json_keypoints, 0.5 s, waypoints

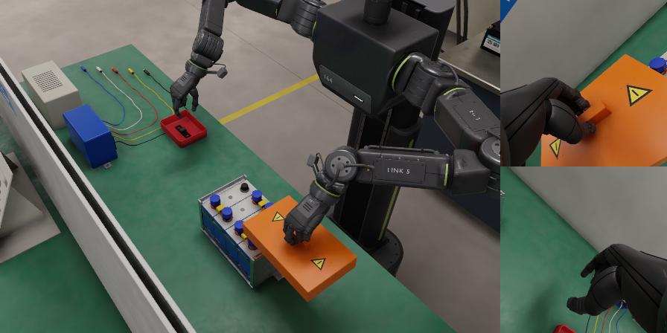R 467 -284 217, 0 0 -100, 100 1 0, 22, tips 12 15 105, 13 63 105, 5 36 62, -8 34 55, -18 33 50. L 508 254 227, 0 1 -100, -100 0 0, 9, tips 12 -27 104, 20 -48 105, 5 -49 105, -9 -36 47, -18 -35 43. Base. Camera 959 684 1055, -42 -57 -71, -80 60 0
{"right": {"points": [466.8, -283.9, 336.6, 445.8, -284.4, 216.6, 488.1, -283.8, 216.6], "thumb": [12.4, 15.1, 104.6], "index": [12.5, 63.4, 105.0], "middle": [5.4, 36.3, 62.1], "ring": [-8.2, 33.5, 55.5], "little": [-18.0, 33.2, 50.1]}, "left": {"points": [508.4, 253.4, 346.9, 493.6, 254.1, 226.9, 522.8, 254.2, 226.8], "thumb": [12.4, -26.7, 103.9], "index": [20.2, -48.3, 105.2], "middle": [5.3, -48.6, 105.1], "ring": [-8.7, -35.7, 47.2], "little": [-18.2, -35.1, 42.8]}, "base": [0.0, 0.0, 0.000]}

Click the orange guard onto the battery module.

{"right": {"points": [466.5, -284.9, 336.5, 445.5, -285.2, 216.5, 487.9, -284.6, 216.5], "thumb": [12.5, 15.4, 104.5], "index": [12.5, 63.5, 104.9], "middle": [5.4, 36.4, 62.2], "little": [-17.5, 33.2, 49.5]}, "left": {"points": [510.7, 80.7, 342.8, 500.5, 81.0, 222.8, 520.5, 81.0, 222.8], "thumb": [20.9, -72.9, 71.1], "index": [14.5, -22.3, 90.2], "middle": [3.3, -24.3, 88.9], "ring": [-8.5, -35.5, 47.3], "little": [-17.9, -35.2, 42.6]}}
